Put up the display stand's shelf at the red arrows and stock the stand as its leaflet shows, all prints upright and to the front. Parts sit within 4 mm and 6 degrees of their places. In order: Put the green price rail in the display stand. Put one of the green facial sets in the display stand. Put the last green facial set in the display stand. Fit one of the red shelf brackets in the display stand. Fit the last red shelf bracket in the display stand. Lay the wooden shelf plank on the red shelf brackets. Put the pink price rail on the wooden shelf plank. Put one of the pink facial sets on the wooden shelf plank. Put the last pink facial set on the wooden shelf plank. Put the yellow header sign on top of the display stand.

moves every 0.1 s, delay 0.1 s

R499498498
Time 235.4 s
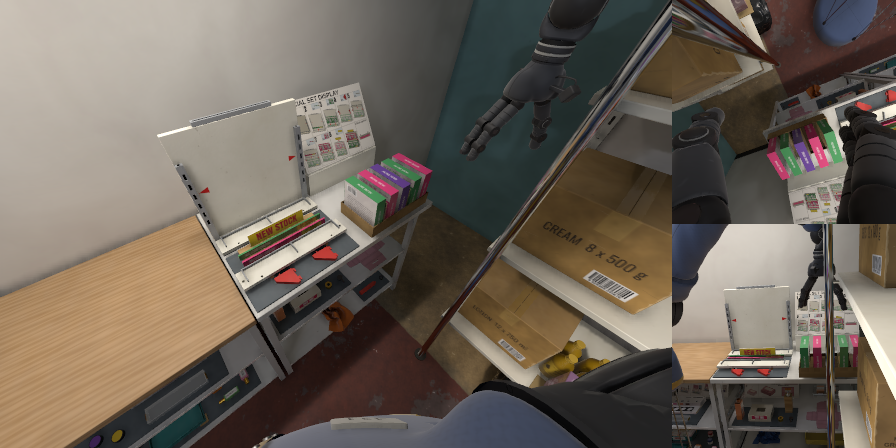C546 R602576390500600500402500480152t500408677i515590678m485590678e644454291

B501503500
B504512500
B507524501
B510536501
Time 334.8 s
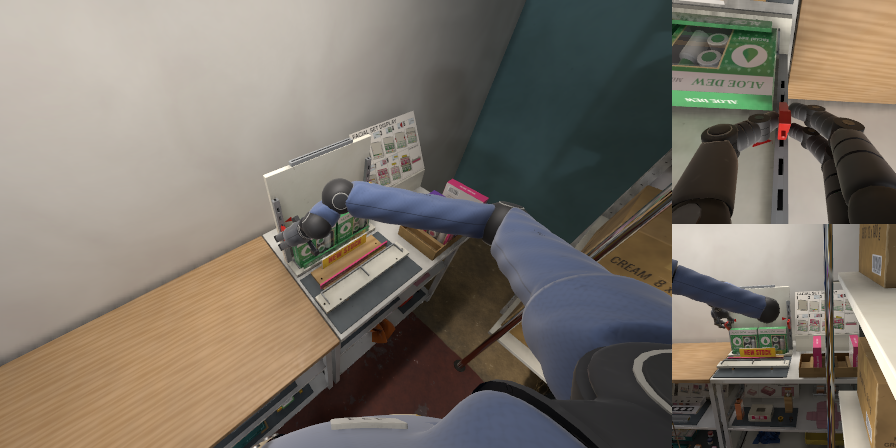C546 R460667396457575550422497437008t500484676i515515678m485514678e606615360

R503498494
hold
hold
R500498498500500500500
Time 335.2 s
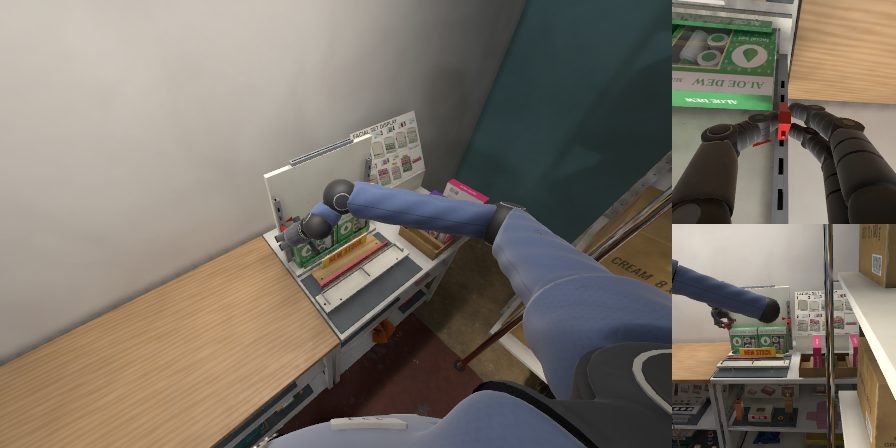C546 R461666395457575550422497437008t500484676i515515678m485514678e608615359

hold
hold
hold
R500498497
R499498499
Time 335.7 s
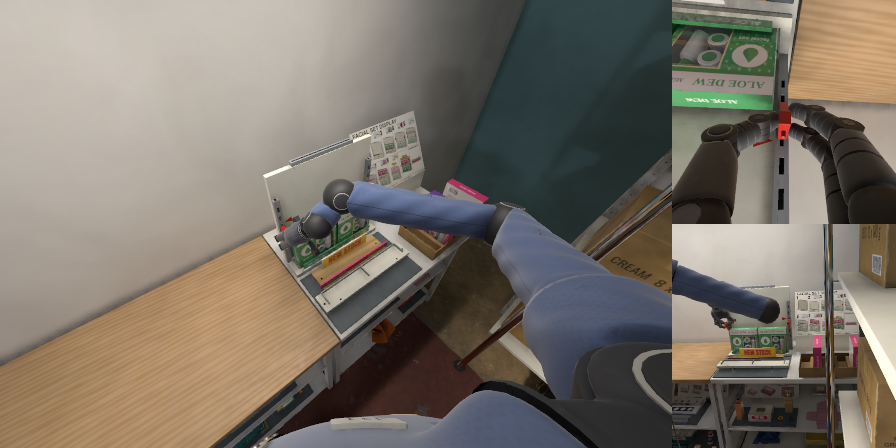C546 R460666396457575550422497437008t500484676i515515678m485515678e607615359

hold
hold
hold
hold
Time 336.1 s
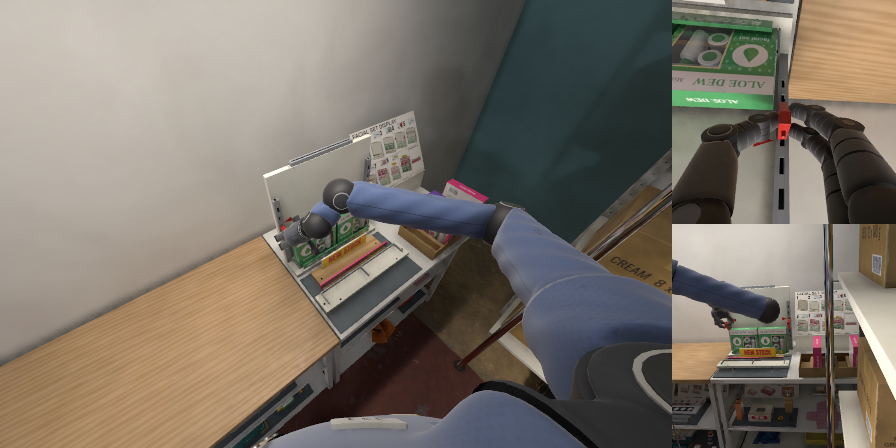C546 R460666396457575550422497437008t500484676i515515678m485514678e607615360

R499499498t500512495i500490496m500489496
Rt500501500i500499500m500499500
Rt500499500i500501500m500501500
Rt500498500i500503500m500503500
Rt500497499i500503499m500503499
Rt500495500i500505500m500506500
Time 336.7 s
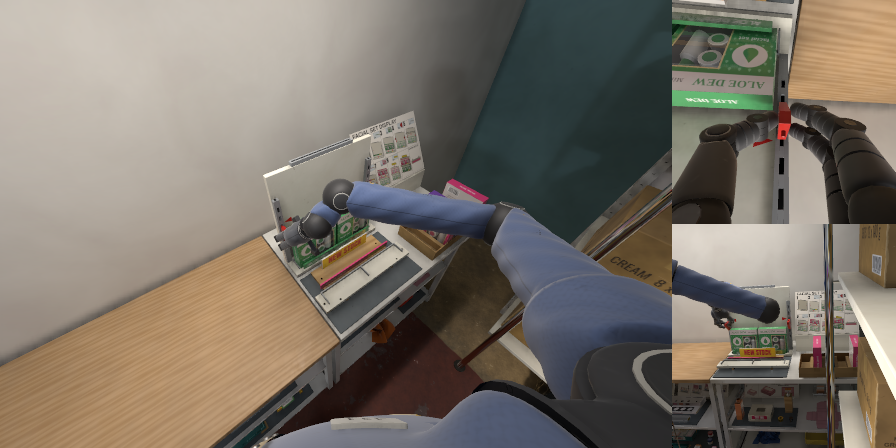C546 R460667396457575550422497437013t500482676i515517678m485517679e607615360

Rt500495500m500505500
hold
hold
Ri500501500
R502495496
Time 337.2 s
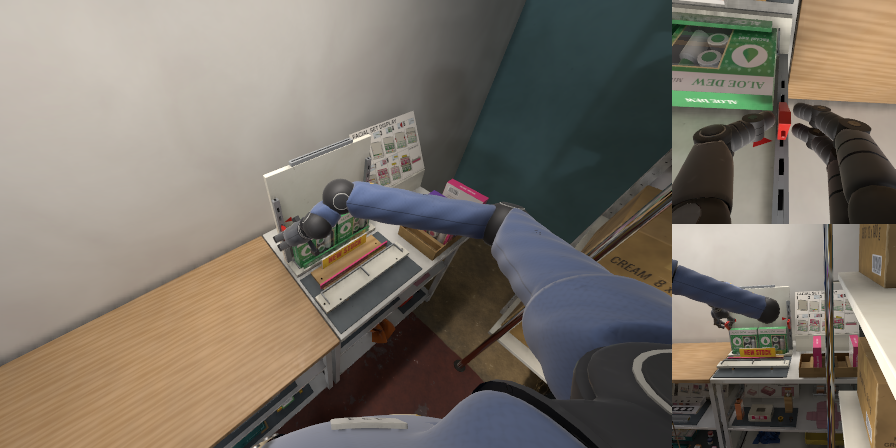C546 R460667396457575550422497437023t500476676i515521678m485522678e607615360

R507490489
R510485485500500499500
R509484486
R505487490
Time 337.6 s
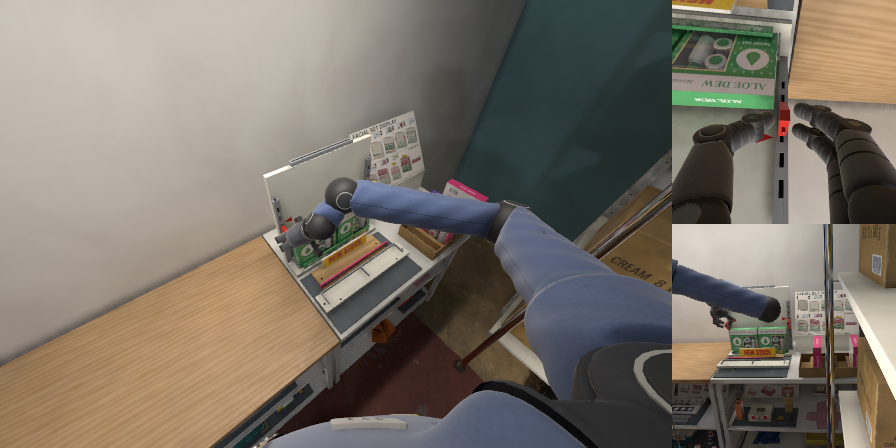C546 R463663392457575550422498437023t500476676i515522678m485522678e609613360

R501493495
hold
R499499499
hold
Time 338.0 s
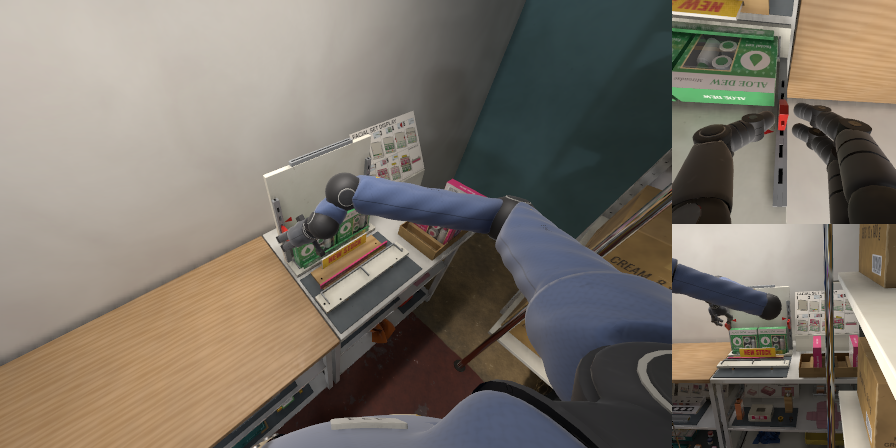C546 R465660391458575550422498437023t500476676i515522678m485522678e609611361

Rt500498502i500503501m500502501
Rt500483506i500518505m500517505
Rt500462507i500539506m500541506
Rt500444501i500556501m500550502
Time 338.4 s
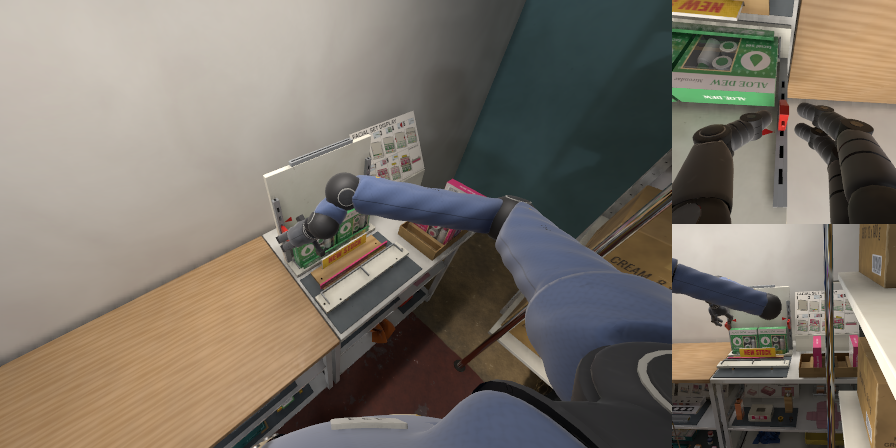C546 R465660390458575550422498437042t500467680i515532681m485531682e609611361

Rt500449495i500547496m500547496
Rt500470494i500532494m500533493
Rt500485495i500516495
Rt500493497
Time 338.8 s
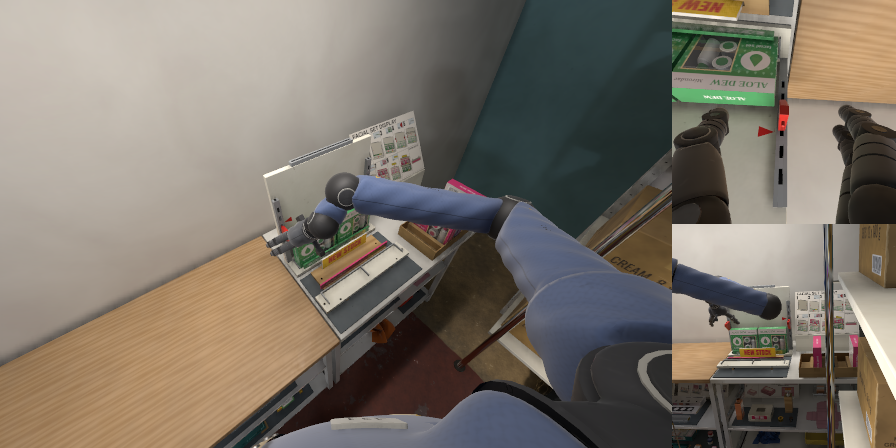C546 R465660390458575550422498437151t500412678i515586680m485585680e609611361

Ri500503499
R501498497t500507500i500493500m500493500
R504497495t500513500i500488500m500488500
R510496491t500512500i500489500m500489500
